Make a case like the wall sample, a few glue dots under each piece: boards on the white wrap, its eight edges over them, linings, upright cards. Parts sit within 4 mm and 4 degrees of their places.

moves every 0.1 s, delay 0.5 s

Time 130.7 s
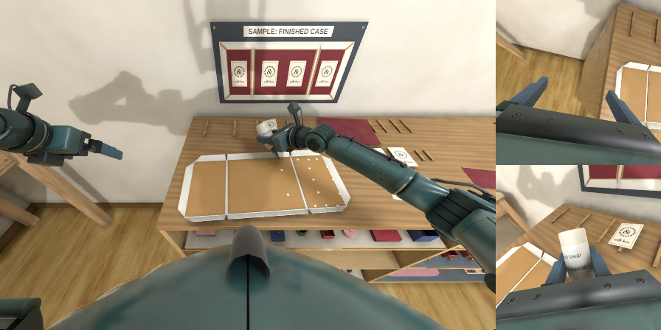C548 R512606377438549561570500571040e598577288 L407581328500587550600500500110e365538238 E500548

R500490500
hold
hold
R482500499
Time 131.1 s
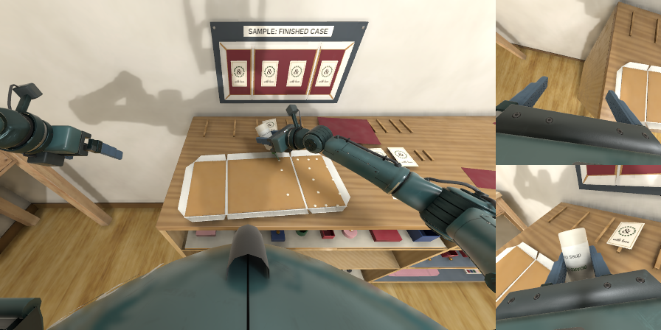C548 R512609378438549561570500571040e596578289 L407581328500587550600500500110e365538238 E500548

R465500498
R457500497
R460501498
R476506499
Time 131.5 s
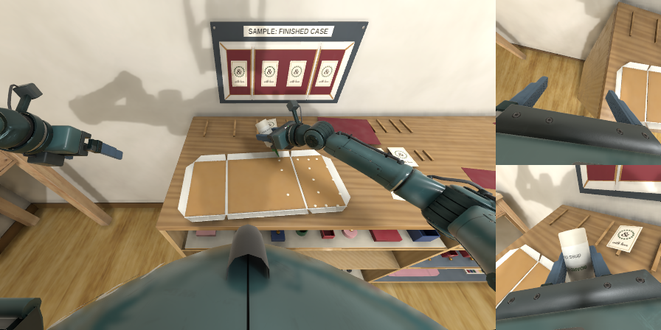C548 R512606378438549562570500571040e596577289 L407581328500587550600500500110e365538238 E500548

R492511499
R500509499
hold
R500493500e503494503
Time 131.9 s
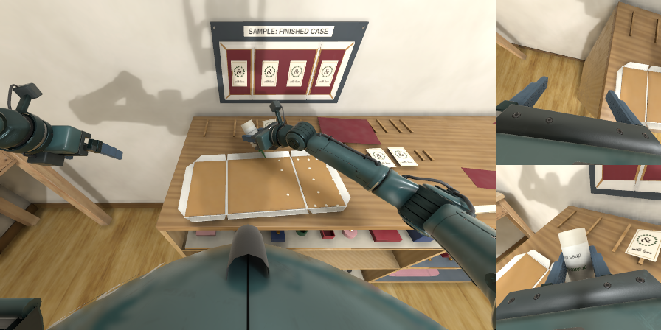C548 R496606378438549562571500571040e585581293 L407581328500587550600500500110e365538238 E500548

R497487500
R484490499
R468496497
R460499497
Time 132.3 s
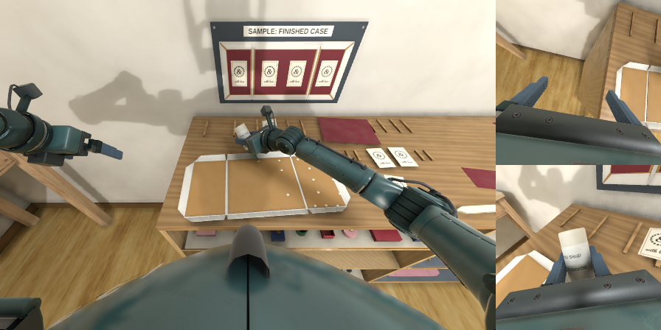C548 R493609377438549562571500571040e583583293 L407581328500587550600500500110e365538238 E500548

R462501497
R477507498
R492511499
R500509500
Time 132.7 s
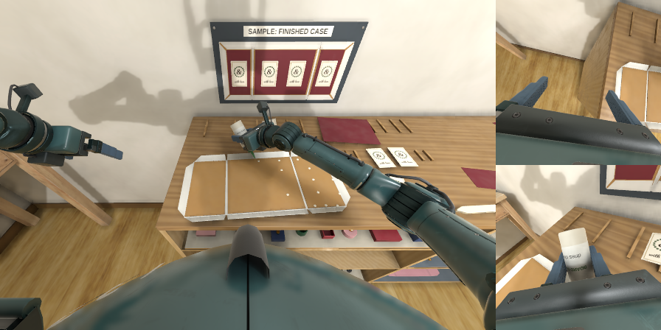C548 R489606377438549562570500571040e581581294 L407581328500587550600500500110e365538238 E500548

R501502499
R500493499
R501488496
R502490478
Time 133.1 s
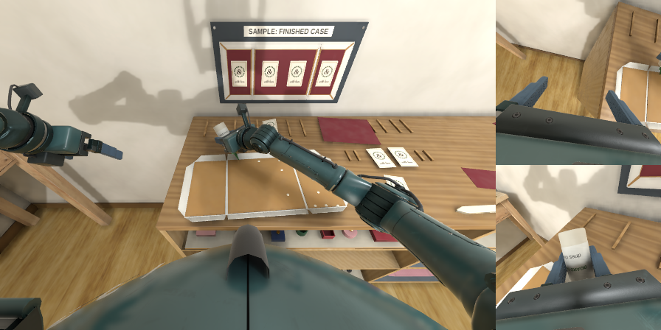C548 R476607376438549562571500571040e569584296 L407581328500587550600500500110e365538238 E500548

R503498462
R502507471
R500512490
R499509499
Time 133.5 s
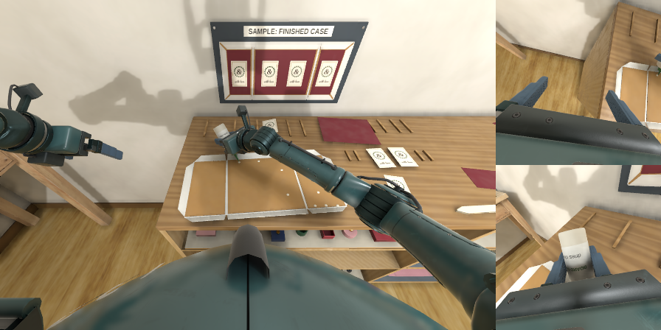C548 R476606375438549562571500571040e570584296 L407581328500587550600500500110e365538238 E500548

R500502500
R500493500
R501488497
R501491484
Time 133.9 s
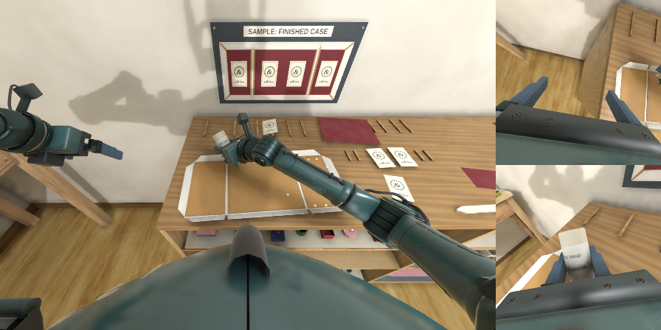C548 R477607365438548562571500571040e573589291 L407581328500587550600500500110e365538238 E500548

R502496469
R502499462e513511484
R503500461500499500500e512510484
R502501462e510512482
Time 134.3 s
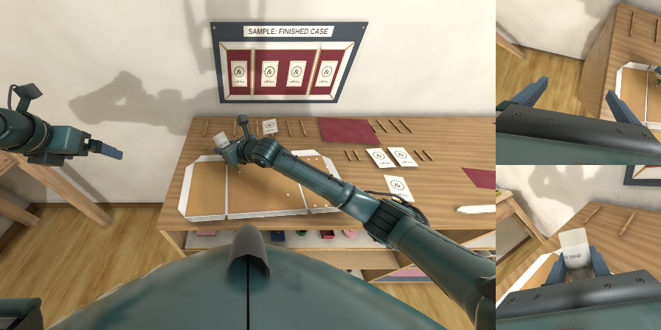C548 R477606364438549562571500571040e574590290 L407581328500587550600500500110e365538238 E500548

R502502464e507512482
R501507478e504508487
R500512493
R500510500
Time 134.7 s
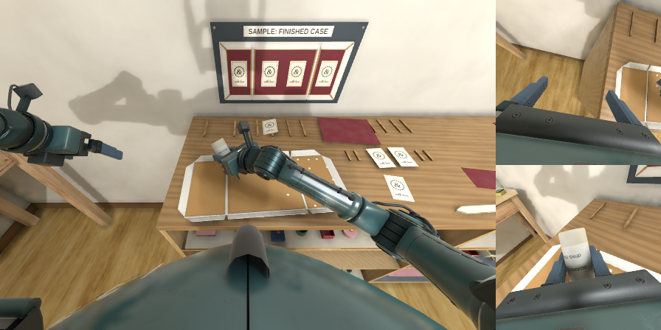C548 R478605351438548562571500571040e577593286 L407581328500587550600500500110e365538238 E500548

R500502500
R500494500
R497488500
R484490499
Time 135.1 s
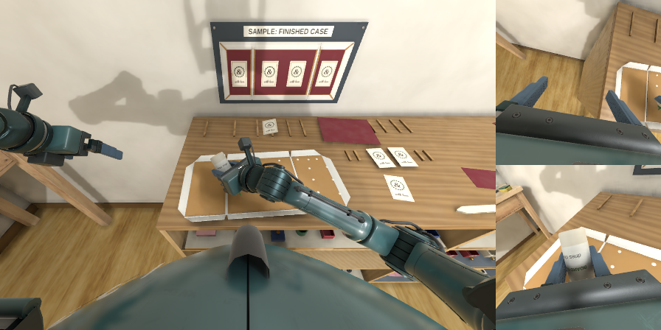C548 R479608339438548562570500571040e581598278 L407581328500587550600500500110e365538238 E500548

R469496497
R462500496
R462500497
R462499497
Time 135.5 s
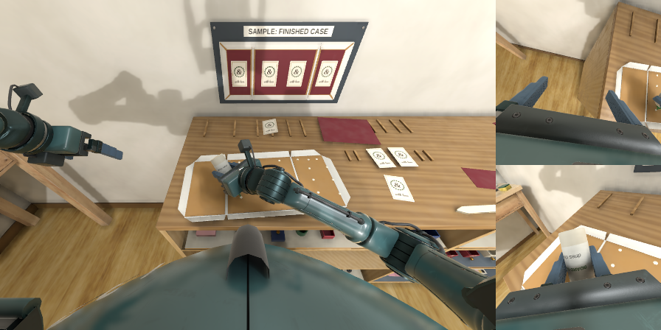C548 R478606339438548562570500571040e580598279 L407581328500587550600500500110e365538238 E500548

R465500496e468499504
R479506498e482500501
R493512499e495502497
R500510500
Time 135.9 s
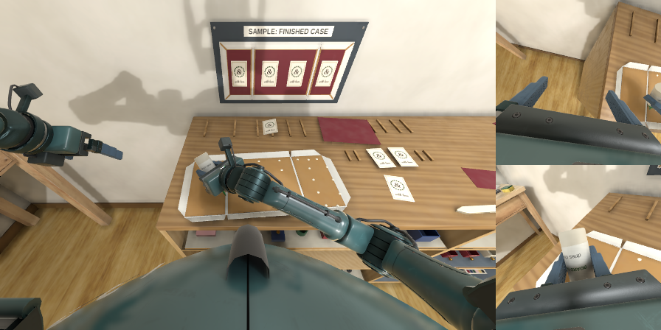C548 R466605338438548562570500571040e570599280 L407581328500587550600500500110e365538238 E500548

R501502500
R500494500
R500488502
R499489512
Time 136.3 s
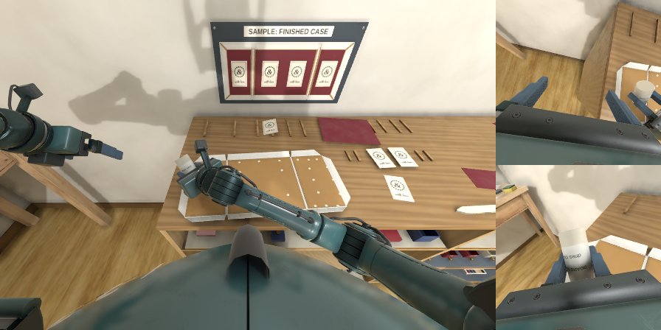C548 R454608337438548562570500571040e557600281 L407581328500587550600500500110e365538238 E500548

R499495523
R498500528
R498501527
R499506517
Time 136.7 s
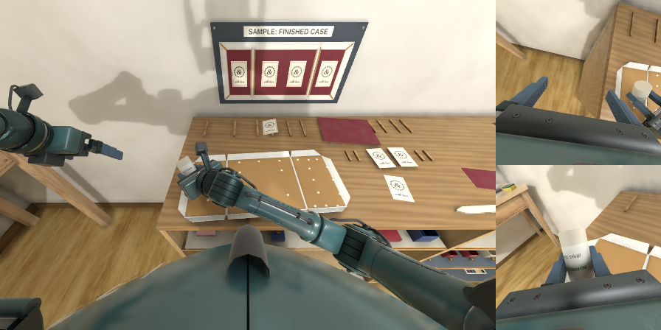C548 R454606337438548562570500571040e557600282 L407582328500587550600500500110e365538238 E500548

R500511505
R500509500
R500502500
R500494500
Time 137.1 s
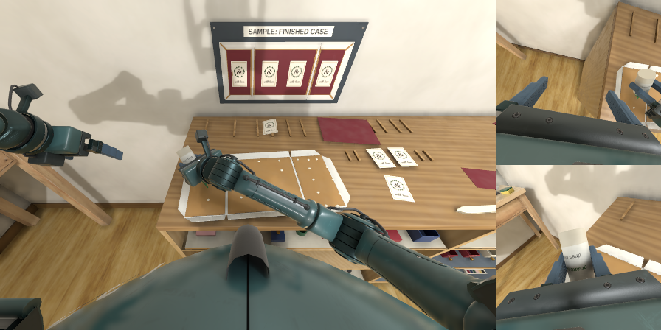C548 R453606348438549561570500571040e555596287 L407582328500587550600500500110e365538238 E500548

R500488501
R500490511
R499496523
R498499529
